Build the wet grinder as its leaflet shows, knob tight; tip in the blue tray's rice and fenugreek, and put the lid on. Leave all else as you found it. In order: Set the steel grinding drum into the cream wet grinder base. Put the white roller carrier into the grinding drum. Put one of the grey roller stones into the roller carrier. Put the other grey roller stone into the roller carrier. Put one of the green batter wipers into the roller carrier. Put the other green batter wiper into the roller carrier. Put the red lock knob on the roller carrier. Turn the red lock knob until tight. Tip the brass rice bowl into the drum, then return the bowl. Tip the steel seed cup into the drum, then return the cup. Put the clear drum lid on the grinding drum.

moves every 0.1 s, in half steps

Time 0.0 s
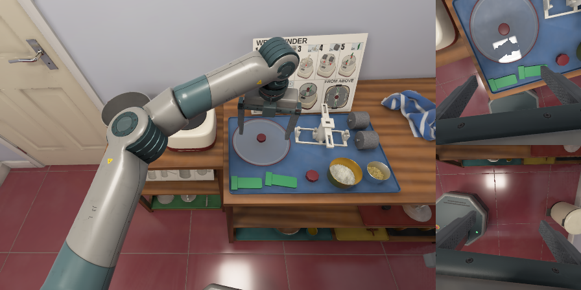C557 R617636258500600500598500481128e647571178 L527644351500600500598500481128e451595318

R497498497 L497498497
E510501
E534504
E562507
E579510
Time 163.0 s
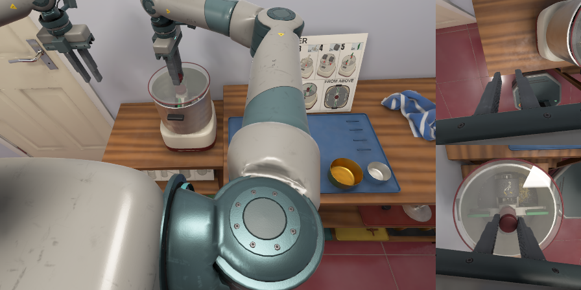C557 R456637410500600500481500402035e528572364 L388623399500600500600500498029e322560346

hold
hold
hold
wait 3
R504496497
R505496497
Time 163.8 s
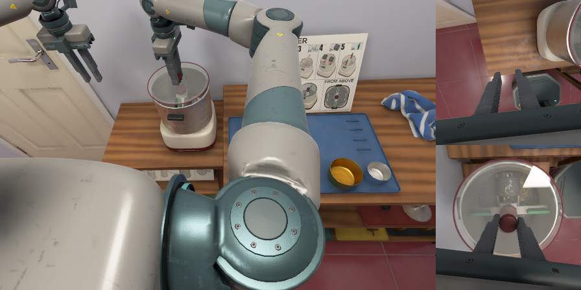C557 R456637411500600500481500402035e527573364 L388623399500600500600500498029e322560345

hold
hold
hold
hold
R502506498
R501514496
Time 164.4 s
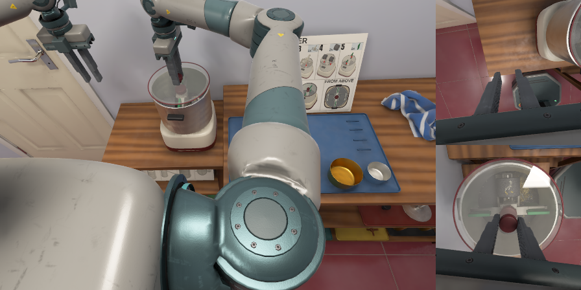C557 R456637411500600500481500402035e528573364 L388623399500600500600500498029e322560346

R501520496
R501520496
R502518498
R502516498502500502500
R502510498
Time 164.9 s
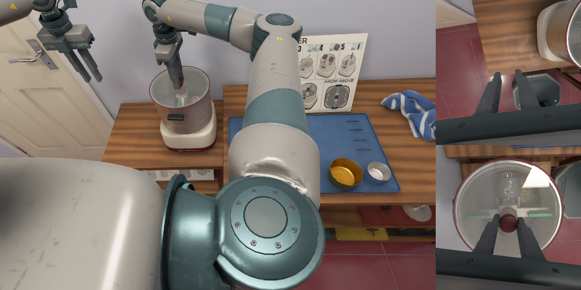C557 R456641410500600500481500402035e528575364 L388623399500600500600500498029e322560346

hold
hold
hold
R502506498500500500526
hold
hold
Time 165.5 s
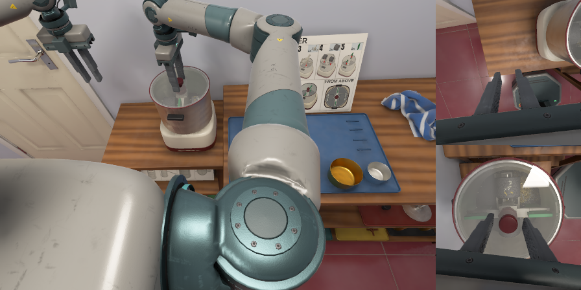C557 R456642410500600500481500402058e528576364 L388623399500600500600500498029e322560346

hold
R502492498
R504468497
R507440495502500500509
R532416485
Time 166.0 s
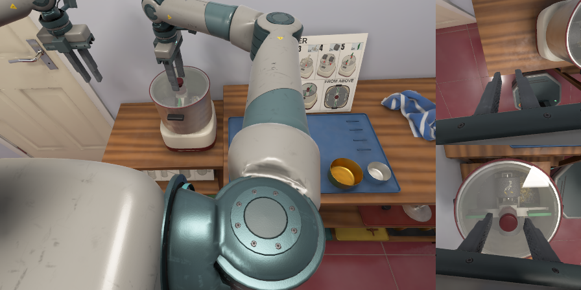C557 R456639410500600500481500402070e528574364 L388623399500600500600500498029e322560346

R560408474500500500513
R594418461
R613432453498500500511
R622446449
R618452450500500500506
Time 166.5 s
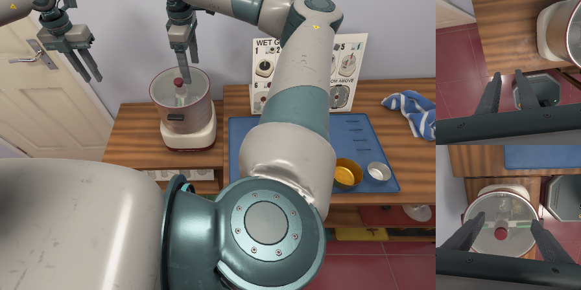C557 R473623404500600501481501402094e546566359 L388623399500600500600500498029e322560346

R599460456
R579470466
R549480478
hold
hold
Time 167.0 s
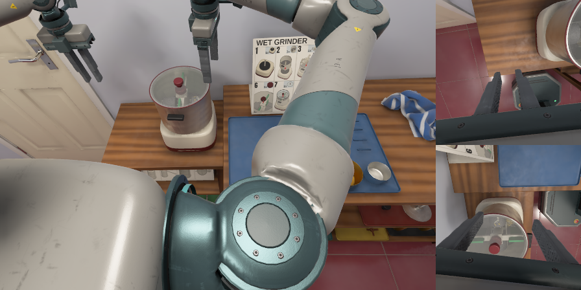C557 R488618398499600501481501402100e560563352 L389623399500600500600500499029e322560346

hold
hold
hold
hold
hold
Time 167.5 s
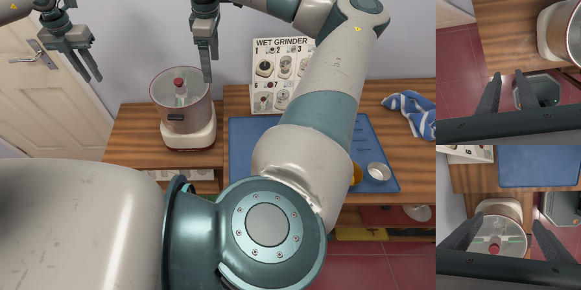C557 R488617397500600501481501402100e560563352 L388623399500600500600500498029e322560346

hold
hold
hold
hold
hold
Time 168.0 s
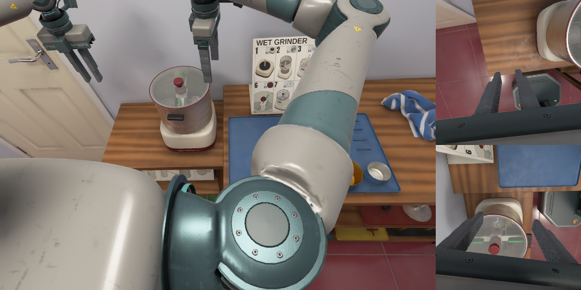C557 R488618397500600501481501402100e560563353 L388623399500600500600500498029e322560346

done
